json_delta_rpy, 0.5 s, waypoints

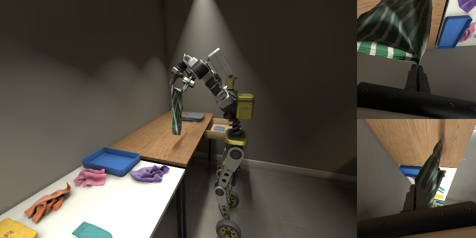R 453 -124 1274, 40 57 -72, -90 10 -43, 2. L 473 115 1357, 59 -2 -81, 25 95 16, 3. Base. Camera 42 1211 1430, 32 -90 -29, -95 -32 -3

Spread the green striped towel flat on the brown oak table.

{"right": {"position": {"x": 23.0, "y": -19.0, "z": 8.8}, "rotation": {"roll": -11.2, "pitch": -5.0, "yaw": -3.2}, "grip": 0.05}, "left": {"position": {"x": 14.8, "y": -5.8, "z": -36.4}, "rotation": {"roll": -11.4, "pitch": 3.0, "yaw": 16.5}, "grip": 0.00}}
